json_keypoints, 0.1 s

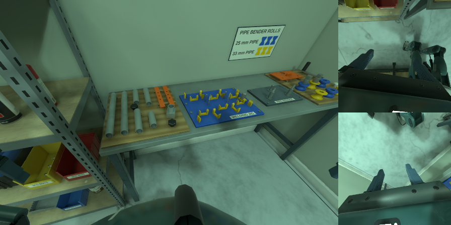R 278 -402 178, 0 0 -100, 34 94 0, 59. L 201 421 175, 0 0 -100, 8 -100 0, 110. Base. Head 6 42. Camera 113 9 488, 74 8 -66, 10 -99 0
{"right": {"points": [278.7, -401.8, 297.7, 264.5, -439.2, 177.8, 291.9, -364.6, 177.6]}, "left": {"points": [200.7, 420.5, 295.1, 206.1, 356.2, 174.9, 195.4, 485.7, 175.4]}, "base": [0.0, 0.0, 0.000], "head": [0.103, 0.725]}

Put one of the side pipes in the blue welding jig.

{"right": {"points": [278.7, -401.6, 297.8, 264.5, -439.0, 177.9, 291.9, -364.5, 177.7]}, "left": {"points": [200.9, 420.3, 295.2, 206.2, 356.1, 174.9, 195.5, 485.6, 175.5]}, "base": [2.1, -0.9, 0.007]}
